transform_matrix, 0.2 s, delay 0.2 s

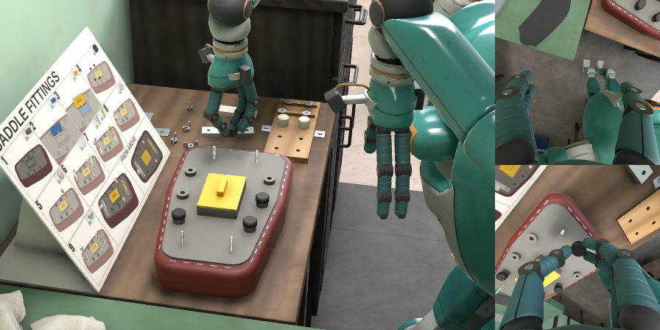R 482 -147 130, -1 0 -100, -78 -63 1, 15, tips 0 -16 145, 12 16 146, -12 16 146. L 301 250 290, 0 0 -100, 0 -100 0, 126, tips 0 75 145, 12 -74 147, -12 -74 147. Base. Camera 543 1144 912, -6 -83 -56, -100 6 1
right matrix: 0.628 -0.778 -0.009 0.482 -0.778 -0.628 0.000 -0.147 -0.006 0.007 -1.000 0.130; gripper: 0.015; thumb: 0.000 -0.016 0.145; index: 0.012 0.016 0.146; middle: -0.012 0.016 0.146
left matrix: 1.000 0.001 0.000 0.301 0.001 -1.000 -0.001 0.250 0.000 0.001 -1.000 0.290; gripper: 0.126; thumb: 0.000 0.075 0.145; index: 0.012 -0.074 0.147; middle: -0.012 -0.074 0.147
base: 0.000 0.000 0.000

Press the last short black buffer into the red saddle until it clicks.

right matrix: 0.757 -0.654 0.002 0.550 -0.654 -0.757 0.003 -0.055 -0.001 -0.004 -1.000 0.123; gripper: 0.000; thumb: 0.000 -0.009 0.142; index: 0.012 0.009 0.144; middle: -0.012 0.010 0.145
left matrix: 1.000 0.001 0.002 0.301 0.001 -1.000 -0.002 0.250 0.002 0.002 -1.000 0.291
